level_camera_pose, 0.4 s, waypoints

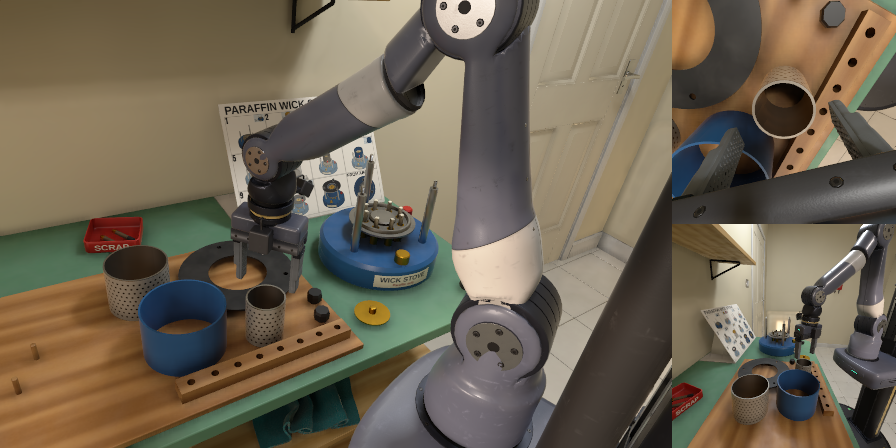R -61 511 661, -1 100 1, 96 1 -27, 82. Base. Camera 650, 5 51 86, 99 -10 0
R485628415499600501596501473082 B500500500

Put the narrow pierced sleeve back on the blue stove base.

R485642415499600501596501474082
